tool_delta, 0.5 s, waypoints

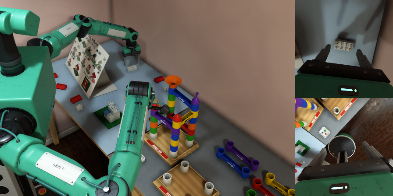R -14 866 793, 0 100 0, 8 0 -100, 110. L -80 1179 1726, 0 100 -1, 91 0 42, 79. Base. Camera 1234, 1 65 76, 100 -2 0

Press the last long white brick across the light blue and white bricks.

R501501500 L501498528500500500500 B500500500
